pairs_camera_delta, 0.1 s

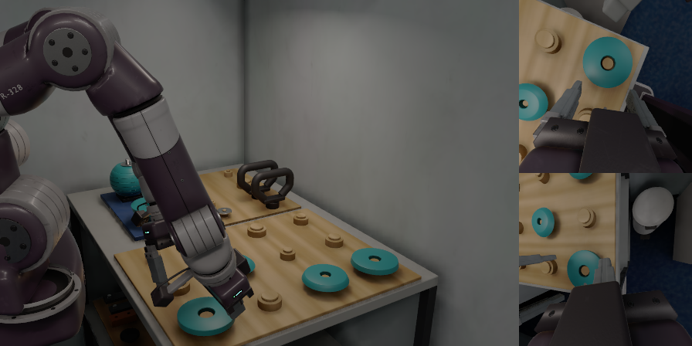R -41 224 859, 20 67 72, 63 48 -62, 0. L -135 199 950, 25 97 2, -75 21 -62, 84. Base. Camera 579, 1 -94 -33

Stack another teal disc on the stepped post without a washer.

R: position x=-3 y=+14 z=+7 | L: position x=+3 y=+16 z=+2
